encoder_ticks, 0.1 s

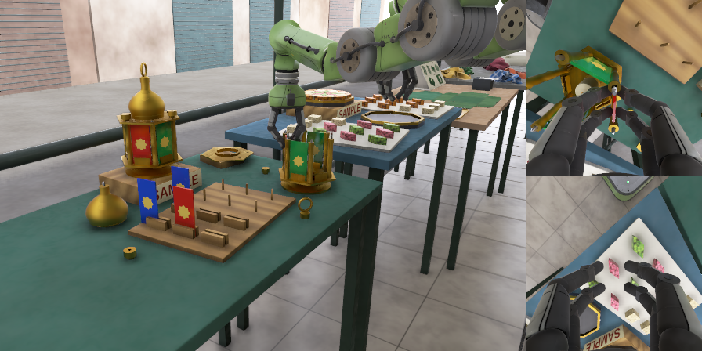R joints 40 -18 79 53 118 150 26, 391 -461 202, 0 0 -100, 61 79 0, 28, tips 19 -22 146, 18 22 146, -18 22 146, -18 -22 146. L joints -29 17 43 40 138 123 23, 536 -58 124, -1 -1 -100, 80 60 -1, 1, tips 19 9 146, 18 -8 147, -18 -9 147, -18 8 147. Torso joints 790. Base. Camera -38 878 422, 54 -77 -34, -82 -57 0
2505,1839,2950,2648,3391,3755,2338,28,19,-22,146,18,22,146,-18,22,146,-18,-22,146,1718,2244,2532,2498,3614,3452,2310,1,19,9,146,18,-8,147,-18,-9,147,-18,8,147,790,0,0,2048

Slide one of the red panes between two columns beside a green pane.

2505,1839,2950,2648,3390,3755,2338,29,18,-23,146,18,23,146,-18,23,146,-18,-22,146,1719,2242,2536,2500,3612,3456,2307,3,19,10,145,18,-10,146,-18,-11,146,-18,9,146,790,0,0,2048
